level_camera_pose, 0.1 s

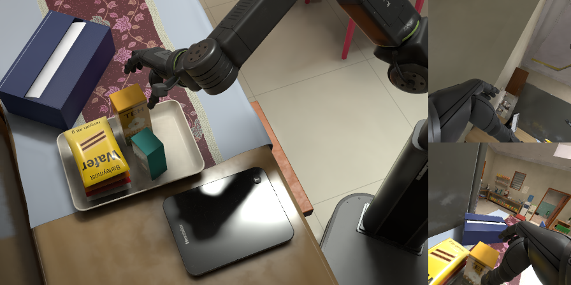R -137 843 615, -41 91 -7, -51 -17 84, 71, tips 13 -2 104, 17 81 106, 4 81 105, -11 82 102, -23 83 89. L 529 753 277, -93 13 33, 36 37 86, 81, tips 13 10 103, 18 -89 104, 3 -89 105, -11 -90 102, -24 -88 86. Camera 1024, 0 86 50, 100 0 0
R466711404459591493449483584071t500500500i500500500m500500500r500500500l500500500 L632688319407513533536537586081t500500500i500500500m500500500r500500500l500500500

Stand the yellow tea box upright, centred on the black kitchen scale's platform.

R465710404459591494453484587071r500501500
